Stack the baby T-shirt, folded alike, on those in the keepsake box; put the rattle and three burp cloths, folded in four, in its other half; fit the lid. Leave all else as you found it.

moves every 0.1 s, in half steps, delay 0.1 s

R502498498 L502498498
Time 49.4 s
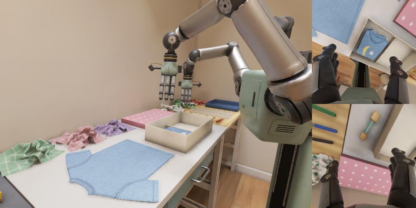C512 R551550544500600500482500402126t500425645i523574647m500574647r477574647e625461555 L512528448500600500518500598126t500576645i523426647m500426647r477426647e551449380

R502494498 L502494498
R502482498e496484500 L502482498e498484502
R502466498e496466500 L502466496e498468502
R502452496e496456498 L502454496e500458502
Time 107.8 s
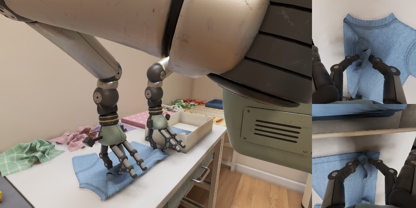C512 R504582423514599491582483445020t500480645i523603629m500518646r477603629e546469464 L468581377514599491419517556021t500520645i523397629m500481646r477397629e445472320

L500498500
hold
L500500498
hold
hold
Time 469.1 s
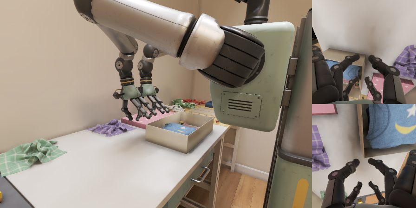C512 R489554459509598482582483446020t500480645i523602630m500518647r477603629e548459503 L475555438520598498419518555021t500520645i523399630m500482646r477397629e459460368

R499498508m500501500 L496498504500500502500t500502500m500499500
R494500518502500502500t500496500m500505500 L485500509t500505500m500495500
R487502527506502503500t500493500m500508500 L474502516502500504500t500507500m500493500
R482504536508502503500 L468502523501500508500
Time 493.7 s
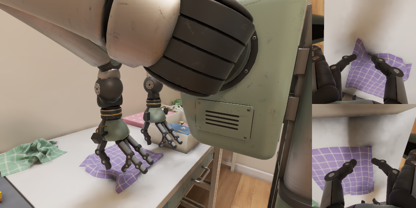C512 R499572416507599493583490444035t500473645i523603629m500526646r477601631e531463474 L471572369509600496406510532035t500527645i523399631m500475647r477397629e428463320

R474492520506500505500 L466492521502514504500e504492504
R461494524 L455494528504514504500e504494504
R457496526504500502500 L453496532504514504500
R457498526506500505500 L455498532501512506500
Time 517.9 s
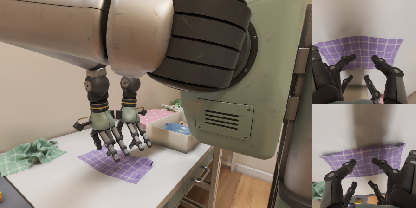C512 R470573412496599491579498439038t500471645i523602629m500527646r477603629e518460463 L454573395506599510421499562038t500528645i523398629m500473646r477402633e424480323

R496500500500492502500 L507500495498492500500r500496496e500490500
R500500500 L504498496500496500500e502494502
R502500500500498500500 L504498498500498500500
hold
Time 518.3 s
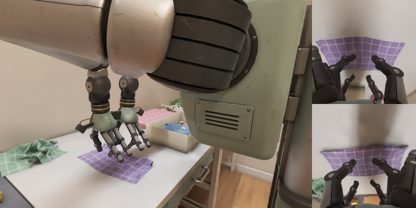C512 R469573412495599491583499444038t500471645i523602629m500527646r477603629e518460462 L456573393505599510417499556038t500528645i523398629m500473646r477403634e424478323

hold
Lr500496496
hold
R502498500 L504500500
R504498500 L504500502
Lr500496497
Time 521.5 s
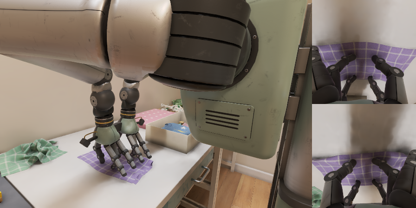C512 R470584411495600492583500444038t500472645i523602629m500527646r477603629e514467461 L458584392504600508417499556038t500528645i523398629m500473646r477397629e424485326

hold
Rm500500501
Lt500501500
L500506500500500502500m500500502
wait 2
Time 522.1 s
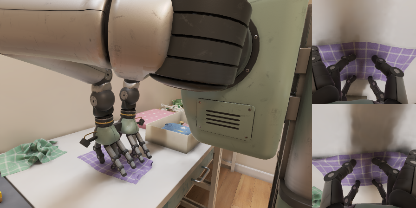C512 R470584411495600492583500444037t500472645i523602629m500527646r477603629e513467461 L458584392504600508417499556038t500528645i523398629m500473646r477397629e424485326

Rt500503500m500497500 Lt500497500m500503501
Rt500504500m500495500 L500506500t500495500m500505500
R502504500t500504500 L500504500
Rt500504500m500496500 Lt500495500m500504500
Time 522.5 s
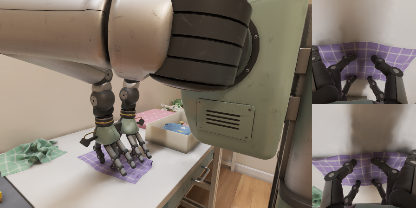C512 R470584411495600492583500444033t500473645i523602629m500524646r477603629e513467461 L458584392504600508417499556033t500526645i523398629m500475646r477397629e424485327

Rt500504500m500496500 L502504498t500495500m500504501
R504504498t500504500m500496500 Lt500495500
Rt500504500m500496500 Lt500495500m500504501
Rt500504501m500496501 Lt500495500m500504500
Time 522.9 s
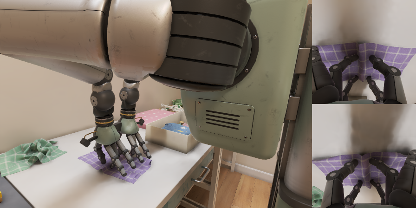C512 R470584411495600492583500444025t500477644i523602629m500519646r477603629e514467461 L458584392504600508417498556024t500521645i523398629m500480646r477397629e424485327

R504506498t500504501m500496501 L500506500t500495500m500504500
Rt500504500m500496500 Lt500495500m500504501
Rt500505500m500495500 Lt500495500
R504506500t500505500m500495500 Lt500496500m500503501
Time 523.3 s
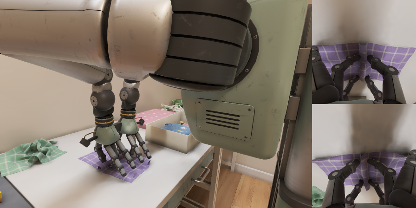C512 R470584411495600492583500444016t500481645i523602629m500515646r477603629e514467461 L458584392503600508417498556013t500515645i523398629m500485646r477397629e424485327

R504504500 Lt500496500m500504500
Rt500504500m500496500 Lt500496500
R504506498t500504500m500496500 Lt500496501m500503501
Rt500504500m500496500 Lt500496500m500503501
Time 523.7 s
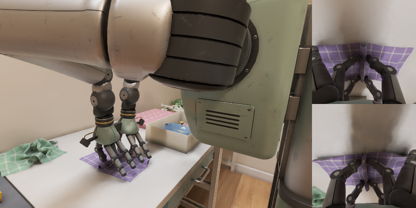C512 R470584411495600492583500444006t500486644i523602629m500510646r477603629e514467461 L458584393503600509417498556005t500511645i523398629m500489646r477397629e424485327

Rt500501500m500496500 Lt500501500m500504501
Rt500498500m500495500 Lm500505500
R502504500m500495500 L502506498t500497499m500503499
R502506500t500502500m500497499 Lt500490497i500504503m500511495r500504503
Rt500509497i500498502m500489494r500498502 Lt500485494i500506505m500518491r500506505
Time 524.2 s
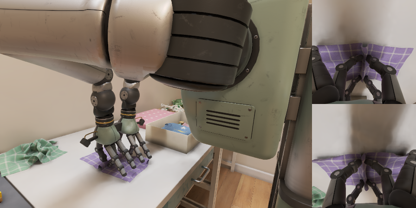C512 R470584411495600492583500444004t500485645i523602629m500507647r477603629e514467461 L458584392503600509417498556003t500512645i523398629m500492646r477397629e424485327

Rt500514495i500495505m500482490r500495505 Lt500484493i500506505m500520489r500506505
Rt500515494i500492506m500480489r500492506 Li500506505r500506505
Ri500493506r500493506 Li500506505r500506505
Ri500494505r500494505 Li500507505r500507505
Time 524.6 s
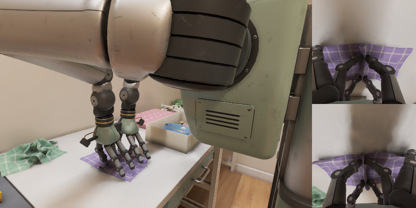C512 R470584411495600492583500444000t500488644i523597634m500506646r477597634e514467461 L458584392503600509417498556000t500510645i523404635m500492646r477404634e424485327

Ri500493505m500480489r500493505 Li500507504r500507504
Li500505503r500507504
Ri500497502r500497502 Li500506503r500507504
L502506498i500507504r500507504
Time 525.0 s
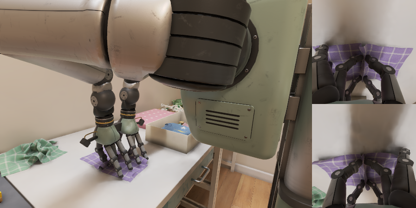C512 R470584411495600492583500444000t500488644i523588641m500506646r477588641e514467461 L458584392503600509417498556000t500510645i523412640m500492646r477413640e424485327

Lr500507504
Li500505502
R504506498
Li500503501
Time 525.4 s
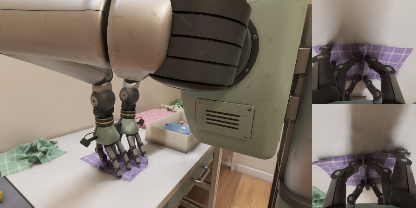C512 R470584411495600492583500444000t500488644i523586642m500506646r477587642e514467461 L458584392503600509417498556000t500510645i523419644m500492646r477420645e424485327

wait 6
Rr500502499
hold
R504504498
hold
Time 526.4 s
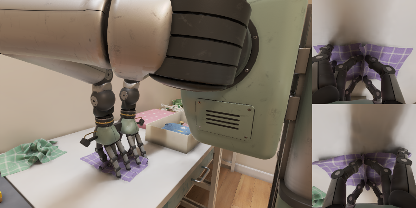C512 R470584411495600492583500444000t500488644i523587642m500506646r477588641e514467461 L458584392503600509417498556000t500510645i523421644m500492646r477421645e424485327

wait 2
R504498500 L502498498
R502490498500498498500 L502490498498500498500
R502476498 L502476498
R502464498 L502464498
R504454498502500500500 L504454498498500500500
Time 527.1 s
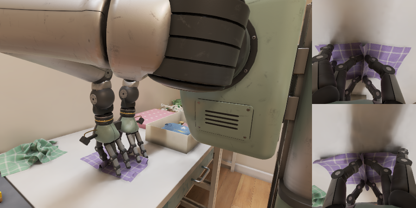C512 R470580411496600492583499444000t500488644i523587641m500506646r477589640e515464461 L458581392504600508417499556000t500510645i523422645m500492646r477421645e425482326

R502450498 L504450498498502498500e508456501
R502450498 L504448498e509444495
R502446500 L502446500e507452491
R504446500498500500500 L502446500e505466490
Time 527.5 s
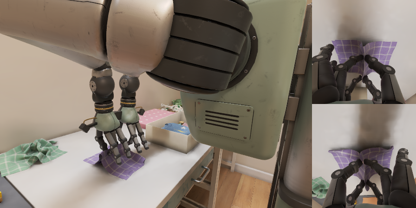C512 R470571411496600493583500444000t500488644i523587641m500506646r477589640e517459461 L458571392505600507417500556000t500510645i523422645m500492646r477421645e426474325

R504448498 L504446498500500498500e505472488
R504448498 L504446498e507470489
R504448496 L504448500e511458491
R506448499500500502500 L504448500e515450491
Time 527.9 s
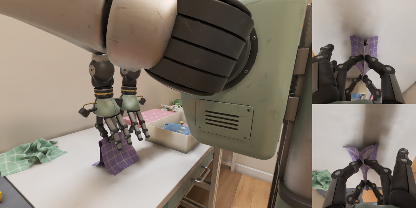C512 R471559411496600492583499444000t500488644i523587641m500506646r477589640e522452461 L459560392506600508417501556000t500510645i523422645m500492646r477421645e427467322

R508450499 L506450499500500500500e513458489
R510450497 L512450497e511468491
R513448493 L515448493
R519448490 L519448490e513466487
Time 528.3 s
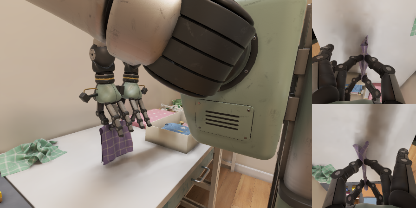C512 R472548410495600492583500444000t500488644i523587641m500506646r477589640e528446461 L460548392506599508417501556000t500510645i523422645m500492646r477421645e430457320

R525450486 L525450486e522452484
R530454485 L530452485e522456484
R532458485 L532458483e515470485
R532466483 L532466483
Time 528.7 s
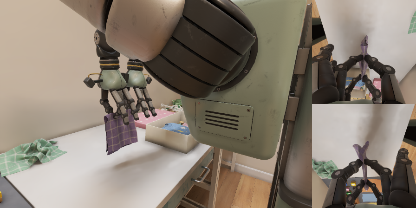C512 R477537408494600492583500445000t500488644i523587641m500506646r477589640e534440461 L465537390506599508417500556000t500510645i523422645m500492646r477421645e434448316

R532474481 L532474481
R538480480 L536480477
R542482478e518486500 L541484476
R541486476e516486498 L541486476
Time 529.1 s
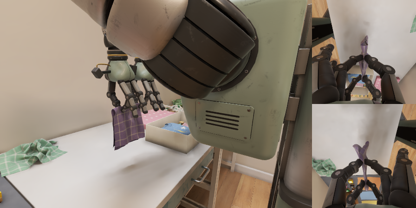C512 R485530403494600492583500444000t500488644i523587641m500506646r477589640e540436461 L473531385506599508417501556000t500510645i523422645m500492646r477421645e437444313

R536492477 L538490478
R528496483 L528494483
R519498490 L519496490
R511498495 L511500495500500500500
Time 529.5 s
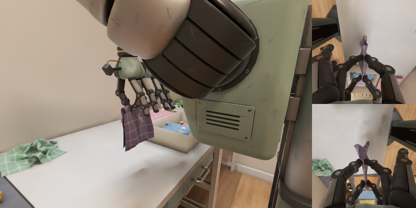C512 R491529399494600492583500444000t500488644i523587641m500506646r477589640e542434461 L479529381506599508417500556000t500510645i523422645m500492646r477421645e437443312

hold
hold
hold
hold
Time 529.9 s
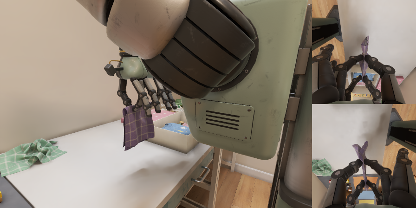C512 R493528399495600492583500445000t500488644i523587641m500506646r477589640e542434461 L481529380506599508417500556000t500510645i523422645m500492646r477421645e438443312

hold
hold
hold
B499497500
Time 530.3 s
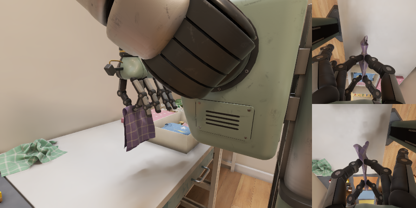C512 R493528399495600492583500445000t500488644i523587641m500506646r477589640e542434461 L481529380506599508417501556000t500510645i523422645m500492646r477421645e437443312

B498491500
B497484500
B495476500
B493468500
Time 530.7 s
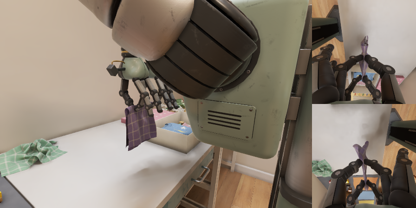C512 R495528401495600492583500445000t500488644i523587641m500506646r477589640e545434463 L483529382506599508417501556000t500510645i523422645m500492646r477421645e440443315

B491460501
B490455501
B489449500
B488444500
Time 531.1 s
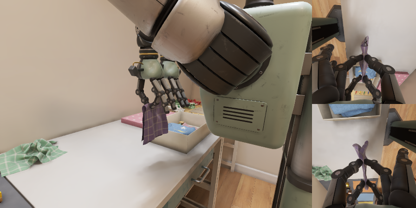C512 R508528413495600492583500445000t500488644i523587641m500506646r477589640e557434475 L496529395506599508417501556000t500510645i523422645m500492646r477421645e453442327

R504500500 B488441500
B487436500
B486434500
B485432500
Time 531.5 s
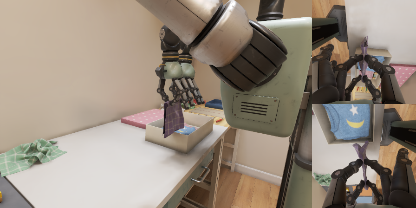C512 R527528431495600492583500445000t500488644i523587641m500506646r477589640e576434494 L515529413506599508417501556000t500510645i523422645m500492646r477421645e472443345

B485432500
B486432501
B486434501
B486437500
